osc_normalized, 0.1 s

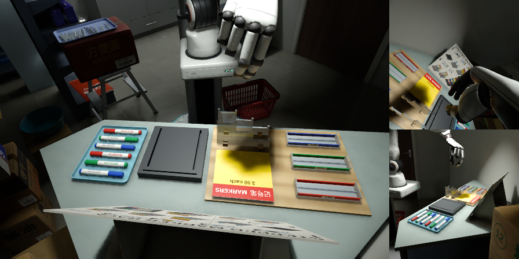R 601 69 293, -5 -26 -97, 98 -18 0, 23, tips 22 44 177, 34 89 178, 9 88 178, -14 57 94, -30 55 85. Base. Camera 1128 -48 593, -73 -2 -69, 4 100 -7

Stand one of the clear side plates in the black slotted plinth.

[-0.001, -0.001, -0.061, 0.000, 0.000, 0.000, 0.67, 0.000, 0.000, 0.000, 0.000, 0.000, 0.000, 0.000, 0.000, 0.000, 0.000, 0.000, 0.000, 0.000, 0.000, 0.000, 0.000, 0.000, 0.000]
